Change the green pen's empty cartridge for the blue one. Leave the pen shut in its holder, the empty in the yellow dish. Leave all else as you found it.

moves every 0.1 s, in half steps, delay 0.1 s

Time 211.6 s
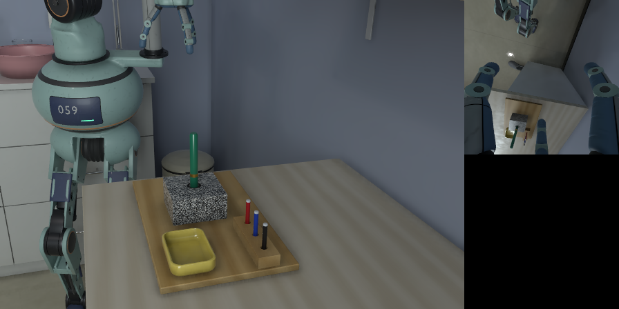C522 R465546550500600500600500501142t500418647i571541647m429541647e401433578

hold
B502502498
B508507493
B516514485
B524521478
B530527473
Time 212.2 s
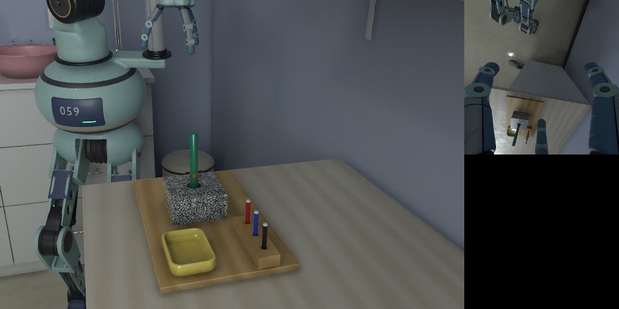C522 R467545543500600500600500498142t500418647i571541647m429541647e404433575

B534530470
B536532468
B536531468
B534530469
B530527472
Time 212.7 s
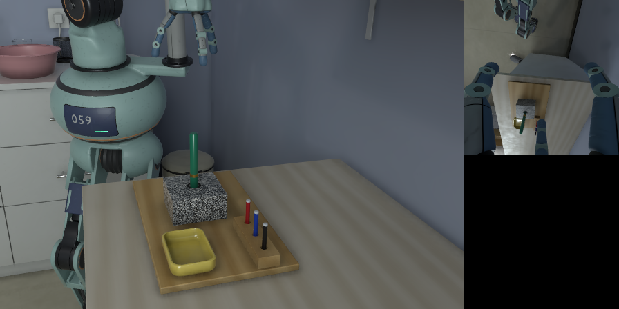C522 R478546515500600500599500487142t500418647i571541647m429541647e418433555

B525522477
B518516483
B510509490
hold
hold
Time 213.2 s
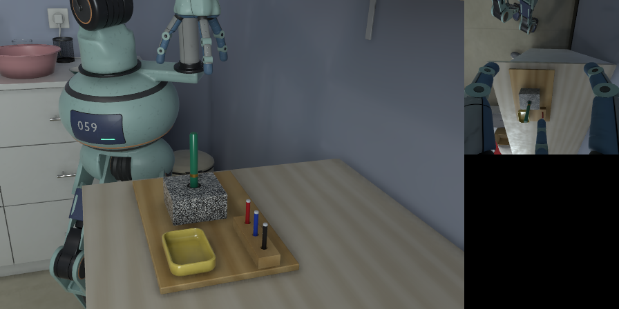C522 R482546498500600500598500480142t500418647i571541647m429541647e426433540

hold
hold
hold
hold
hold
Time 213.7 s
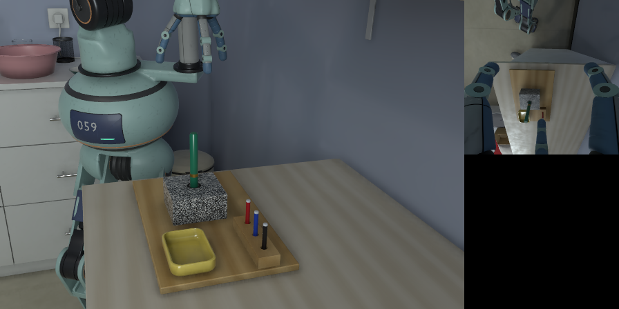C522 R482546499500600500598500480142t500418647i571541647m429541647e426433541

R500502489500510500500t500503500i497498500m503498500
R501504475500524500500t500512500i490494500m510494500
R502508454500546500500i490494500m510494500
R504512433500566500500t500510499i491495499m509495499
R503516418500580500500t500506500i491495500m509495500
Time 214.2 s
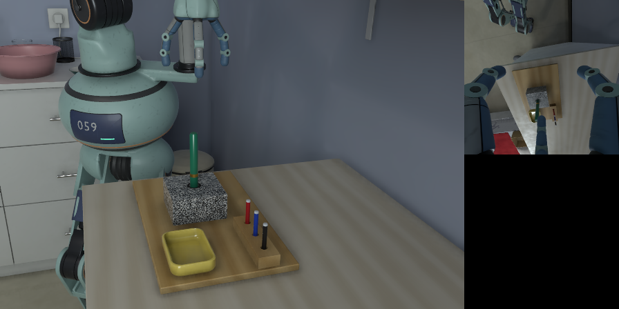C522 R482547492500600500590500456124t500430647i561535647m439535647e428434538

R502516409500588500500t500505500i490495500m510495500
R502516409497592501500t500505500i490494500m510494500
R502518409497592501500t500507500i490494500m510494500
R505518408498592499500t500508500i490494500m510494500
R505516408498590499500t500508500i490494500m510494500
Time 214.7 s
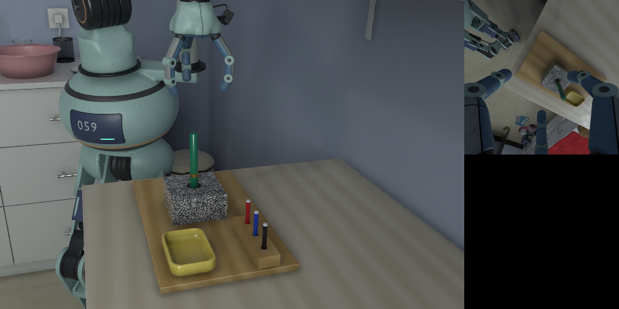C522 R483551467500600501526501403095t500440647i546526647m454526647e437440523

R504514416498582499500t500508500i490494500m510494500
R502514428498574499500t500509500i490494500m510494500
R500510449497554501500t500509500i489494500m511494500
R501504468497532501500t500511500i489494500m511494500
R501502485500514500500t500512500i489494500m511494500
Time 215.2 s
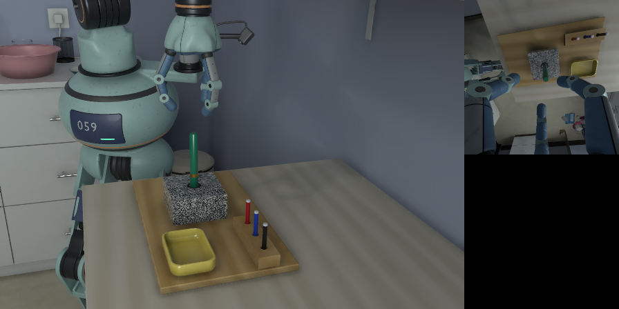C522 R484555448500600500461500408062t500454647i530518647m470518647e442449510

Rt500512500i495497500m505497500
Rt500512500i495497500m505497500
R502498501498500499500t500513500i496498500m504498500
Rt500502499i495497498m505497498
R500500500t500505498i490494496m510494496
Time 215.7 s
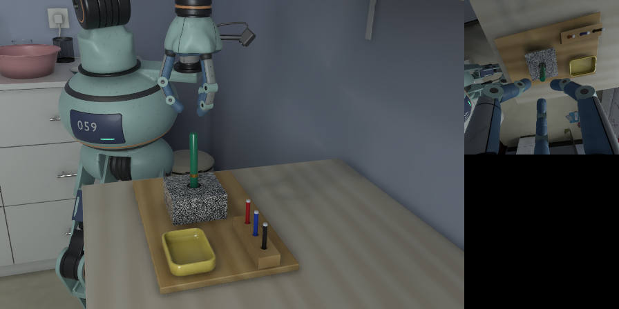C522 R484555447500600500457500410034t500473647i521512647m479512647e442450509

Rt500503499i497498499m503498499
Rt500509498i494496497m506496497
Rt500511496i490494495m510494495
R500506500500510500500t500500501i505503502m495503502
R500512500500522500500
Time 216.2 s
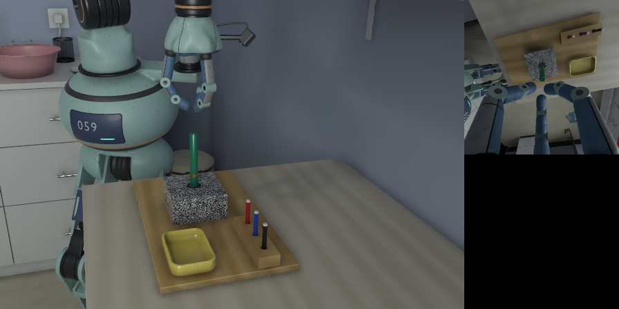C522 R484555447500600500457500410010t500483643i510506642m490505642e442450509

R498522499500542500500
R496532499500562500500t500498501
R499540497500576500500
R498544499500586500500
R498544499500590500500
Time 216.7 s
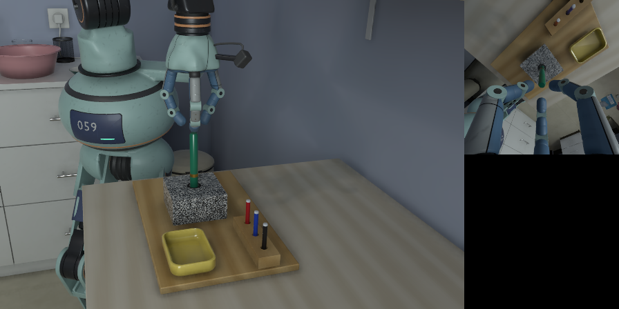C522 R484563446500600500417500445029t500477646i520511646m480511646e444452506

R500544500500590500500
R500546500500590500500
R500544500499588502500
R499540502499582502500
R499534502498572499500
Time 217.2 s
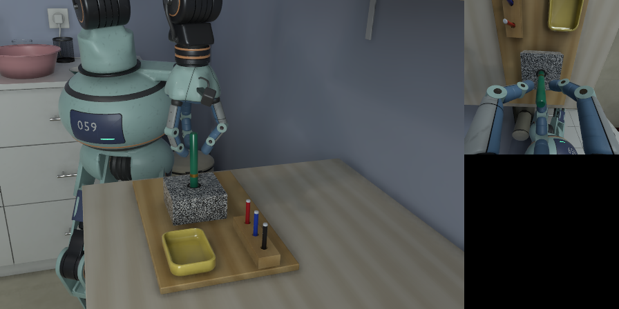C522 R484575446500600500403499525029t500477646i520511646m480511646e446457501

R500524500498550499500
R500514500500530500500
R500506500500514500500
R500502500
hold
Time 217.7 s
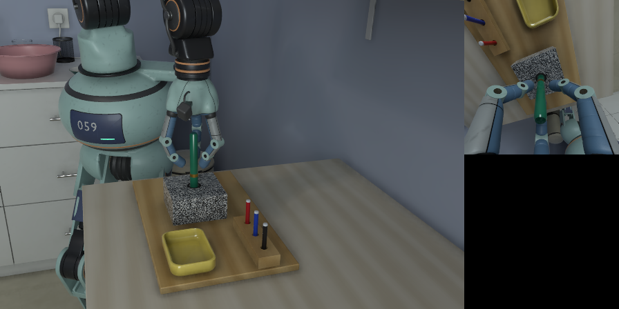C522 R483580446500600500417500556029t500477646i520511646m480511646e448460499

R500500500500500500500
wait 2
R500498500t500504500i496498500m504498500
R502498501
Rt500504500i496498500m504498500
Rt500504500i496498500m504498500
Rt500504500i496498500m504498500
Rt500504500i496498500m504498500
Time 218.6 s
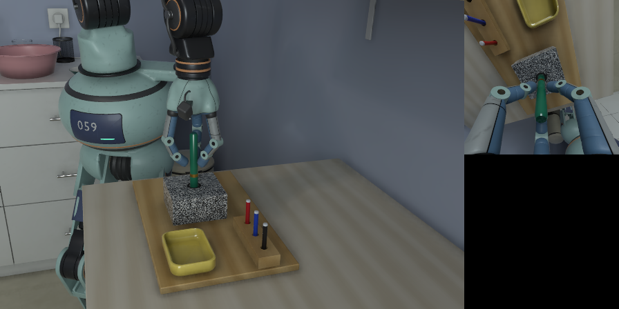C522 R484580446500600500417500556019t500482646i515509646m485509646e448460499

Rt500504500i496497500m504497500
R500500500500492500500t500499500i498499500m504497500
R500500500500450500500t500499500i500500499m504497500
R500500500500406500500t500506498i494496497m505497497
R500500500500386500500t500511495i488492493m511494493
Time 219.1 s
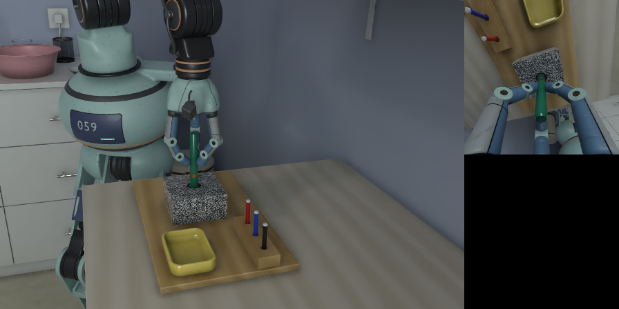C522 R484579446500600500410500543013t500484647i513508647m489506647e448460499

R501500498500382500500t500514493i483489489m516492489
R501500498500382500500i485487490m516494490
R500498500500382500500t500508496i492488494m512499494
R500498500501382498500t500509496i493485493m515500493
R500498500503382499500t500508496i496484494m513503495
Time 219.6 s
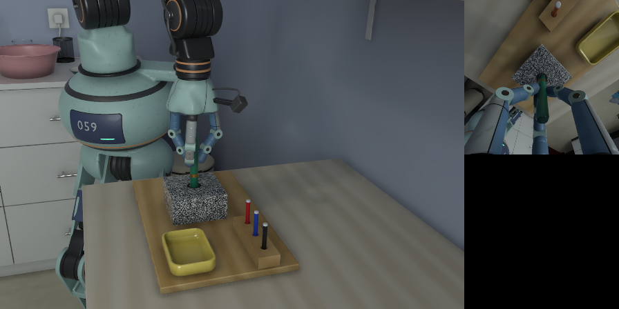C522 R484580446500600500421500439009t500487646i507512645m489500645e448460499

R501498498500380500500t500509496i495481493m514504495
R503498499500382500500t500510495i495479492m514504494
R504498500500382500500t500512494i495478491m514504494
R506498500500382500500i496477492m511504496
R505500504500380500500t499510495i496480493m507502498
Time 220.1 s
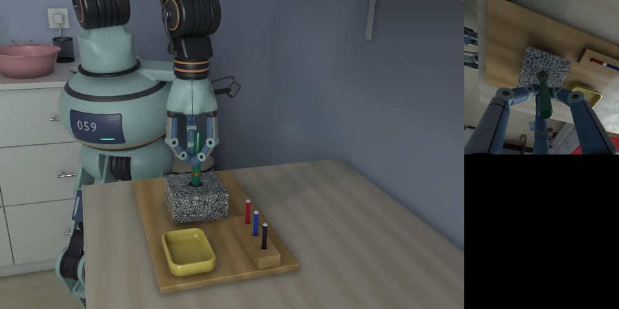C522 R483579446500600500520500402000t500490644i503509643m497502642e448460499

R502502507502382501500t499510495i498482494m507495495
R502502507502382501500t500507496i492489494
R499500504500380500500
R497498503500382500500t500508496
R495498502502382501500t500500503i502495502m498502504
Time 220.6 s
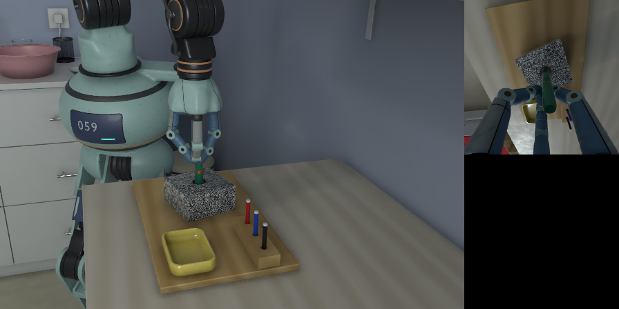C522 R484579446500600500597500476000t500492644i504508644m497502642e448460499

R495500502502380501500m498501504
R495502502500380500500t500503501i501491501m500500503
R492504503500382500500
R493500502500380500500t500506498i497489497m504498498
R496500499500382500500t500506497i496489496m505497497
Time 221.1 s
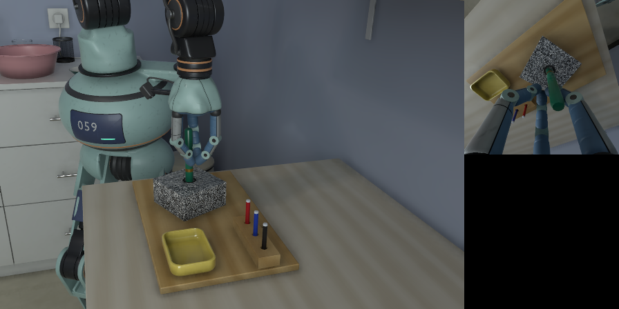C522 R484579447500600500564500577002t500491648i506512648m495504647e448460500

R499500497500388500500i496491496m504497497
R500500496500428500500t500500498i500493497m500500498
R498500495500482500500t500492499i507497499m492504500
R498502495501544498500t500487500i512500500m487507501
R499500497501594498500i513500500m488507501
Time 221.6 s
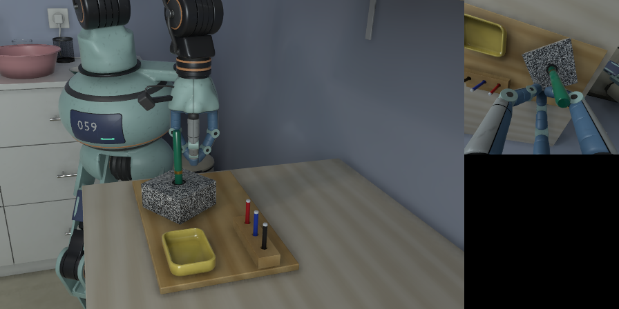C522 R484579447500600500496500600004t500490646i506511646m493504646e448459500

R498500499502614501500i512502500
R500500500502620501500i506500500
R500500500500620500500i502500501
R500500500500618500500
R500500500500618500500i499500500
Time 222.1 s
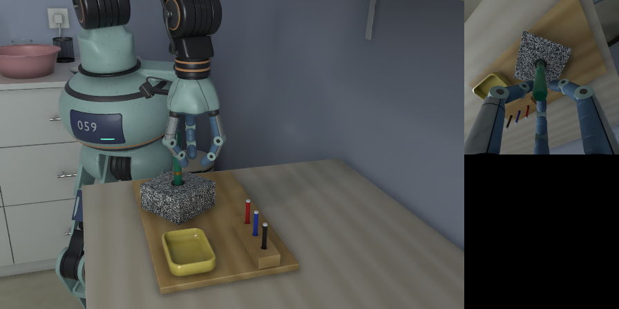C522 R484579446500600500583500556027t500479647i520511646m481511647e448460499

R500500500500618500500
R499500502500616500500
R500502506502618501500
R501504509502620501500t500498500
R500506506500620500500t500496501
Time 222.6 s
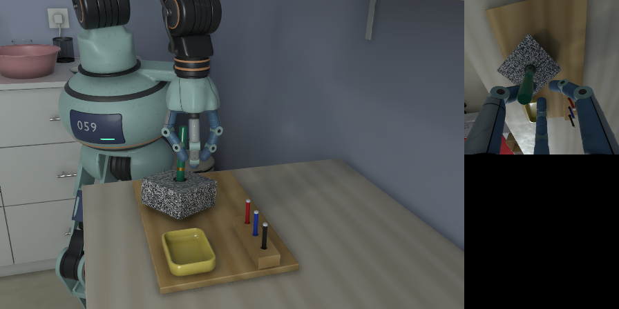C522 R484579445500600500587500451025t500482646i519511647m481511647e447459499

R500504504500620500500t500495501
R500504504500618500500t500495501
R503504503499620502500
R504502501499618502500t500498501
R502502501498618499500
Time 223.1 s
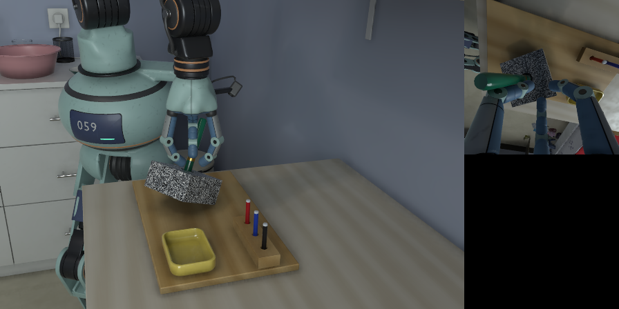C522 R483579446500600501494501400028t500477646i519511647m481511647e448460499

R500502500498620499500
R500500500499618502500t500501500
R500500504501620503500t500506500i496497500m502492500
R502500507500620500500
R502502507500612500500t500506499i496497500m499491501
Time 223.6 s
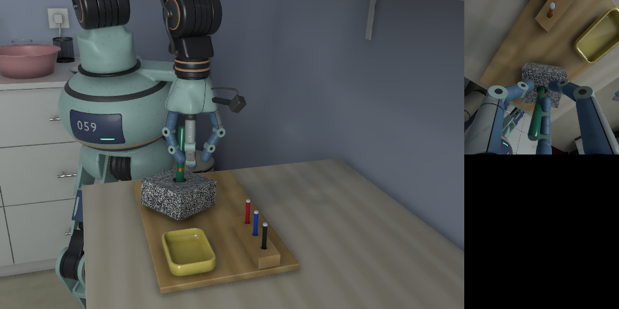C522 R483579445500600500408500461026t500478647i518511647m488517646e448460499

R503504503500568500500t500506500i495498500m499491501
R506506502498526499500t500506500i495498500m500491501
R506506500498506499500t500505500i495498500m500490500
Rt500506500i495497500m501488500
Rt500506500i495497500m501488500
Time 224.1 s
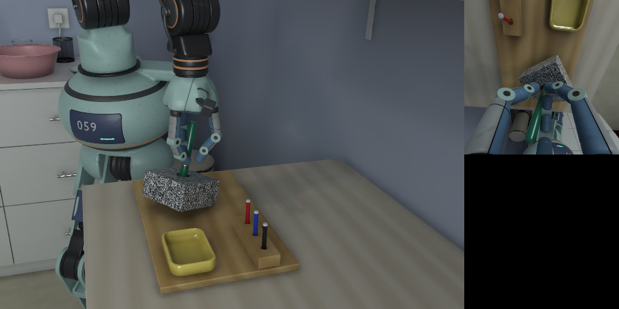C522 R483578446500600501401500514013t500488647i511507647m491517647e447459500

Rt500506500i495497500m501487500
Ri495497500m502489500
Rt500503499m502491500
R503502503t500505498i495497497m501492498
Ri493496496m502492497
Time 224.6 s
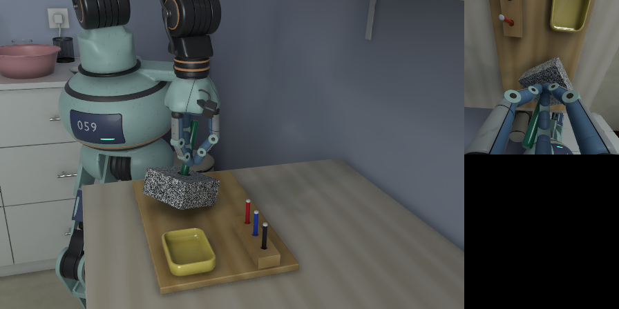C522 R483579446500600500401500514001t500493648i507504649m495510648e447460499

hold
Rt500505497
hold
Rm502492497
R502502501i492496496
R499502497i493497496
R498502495
R495502492
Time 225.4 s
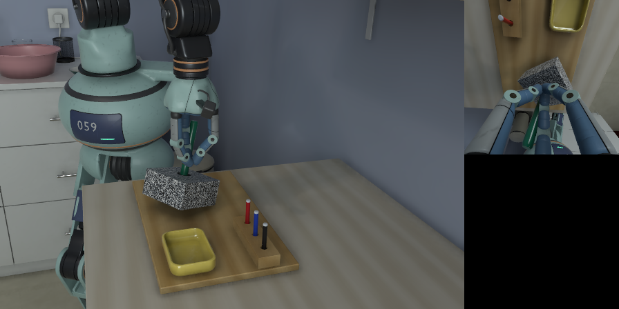C522 R483579446500600500401500514000t500494647i507504648m496508647e447460499

R493502489
R490502486t500504497m501493497
R490502486
R489502485i494498497
R489500485t500504498
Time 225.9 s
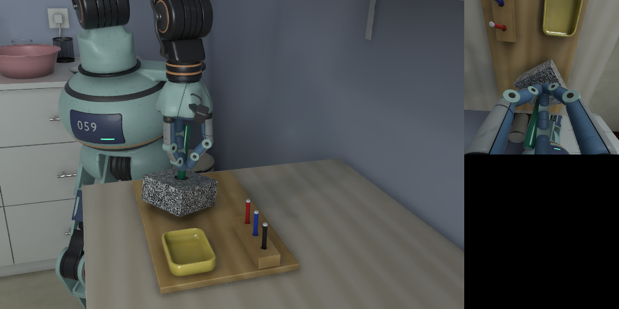C522 R480580442500600500401500514000t500494647i507503648m495507646e446461497

R490500488
R492500488
R493502489t500504498
R495502492
R496500494
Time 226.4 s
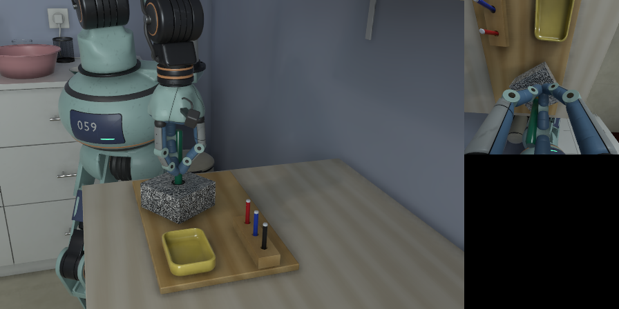C522 R477581438501600500401501514000t500493647i507504648m495507646e445462496

R498500495
R498500495i494499497
R496500494t500503498m502495498
R495502492
R495502492
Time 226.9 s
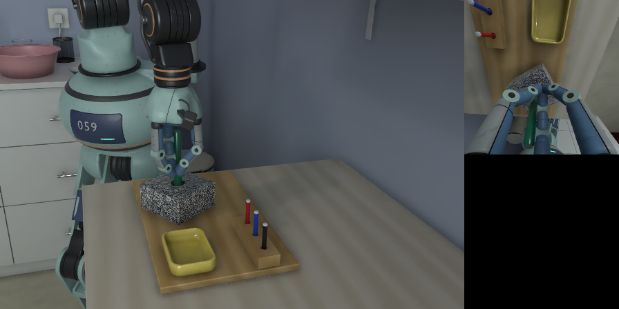C522 R476581437500600500401500514000t500493647i507504647m494505646e444463495

hold
Rt500504498
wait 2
R492500499500488500500
R482500497500472500500
R468498494500450500500
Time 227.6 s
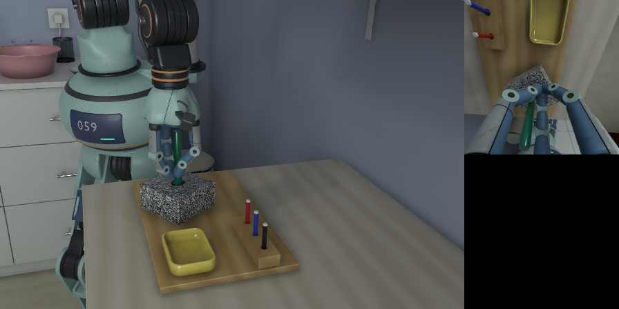C522 R475581436500600500401500510000t500493647i507504647m494505646e444463494

R455496494500428500500
R447498504500412500500i495498497
R449500515500404500500
R459498529500400500500
R467500543502400501500
